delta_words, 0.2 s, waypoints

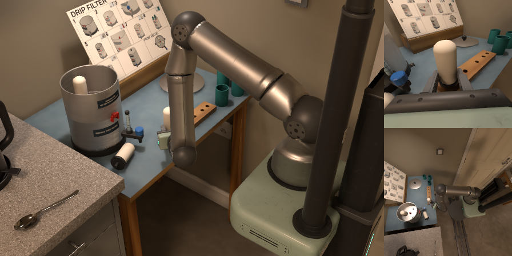R -82 969 1248, -22 27 94, 97 0 23, 41. Base. Camera 1809, -1 61 79, 100 1 0

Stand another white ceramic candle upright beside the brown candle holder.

R down 10 close 10 B500500500
